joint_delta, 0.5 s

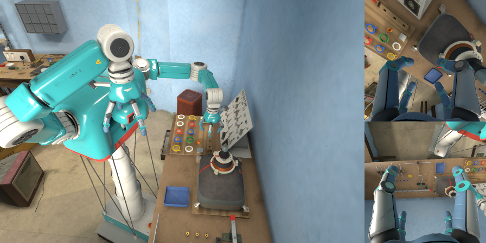R joints 133 68 -86 87 133 -113 -7, 365 -245 1418, 0 1 -100, 48 88 1, 126, tips 0 -73 123, 72 0 123, 0 72 123, -72 0 123. L joints 71 50 -61 97 -95 96 72, 474 207 1044, -1 0 -100, 98 21 -1, 64, tips 0 39 123, 38 0 123, 0 -38 123, -38 0 123. Torso joints 537. Base. Camera 706 -630 1806, -33 70 -63, 91 42 -1

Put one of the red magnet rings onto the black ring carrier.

L332677478735431386262501t500500500i501500500m500500500r500500500 B500500500
